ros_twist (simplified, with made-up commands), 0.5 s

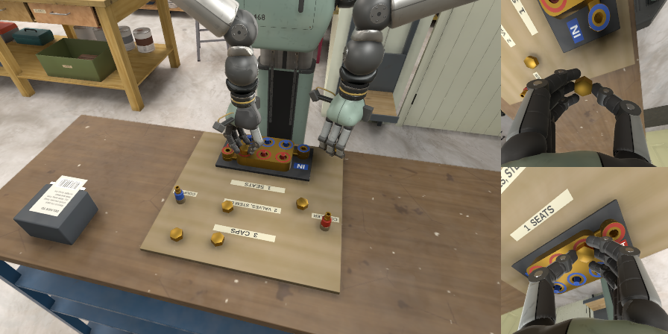R 419 -30 76, -1 0 -100, -45 -89 0, 22, tips 0 -19 145, 23 12 145, 0 21 147, -23 13 144. L 419 210 121, 5 -3 -100, -90 44 -6, 23, tips 0 19 145, 23 -15 145, 0 -21 147, -23 -15 145. Base. Camera 1013 140 618, -68 -18 -71, -24 97 -2

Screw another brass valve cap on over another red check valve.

right_twist: {linear: {x: 0.001, y: -0.003, z: 0.000}, angular: {x: -0.02, y: 0.00, z: -2.25}}
right_gripper: {position: 0.007}
right_thumb: {thumb_x: 0.000, thumb_y: 0.000, thumb_z: 0.000}
right_index: {index_x: 0.000, index_y: 0.000, index_z: 0.000}
right_middle: {middle_x: 0.000, middle_y: -0.003, middle_z: 0.000}
right_ring: {ring_x: 0.000, ring_y: 0.000, ring_z: 0.000}
left_twist: {linear: {x: 0.000, y: 0.000, z: 0.000}, angular: {x: 0.00, y: 0.00, z: 0.00}}
left_gripper: {position: 0.008}
left_thumb: {thumb_x: 0.000, thumb_y: 0.000, thumb_z: 0.000}
left_index: {index_x: 0.000, index_y: 0.000, index_z: 0.000}
left_middle: {middle_x: 0.000, middle_y: 0.000, middle_z: 0.000}
left_ring: {ring_x: 0.000, ring_y: 0.000, ring_z: 0.000}
cmd_vel: {linear: {x: 0.000, y: 0.000}, angular: {z: 0.000}}
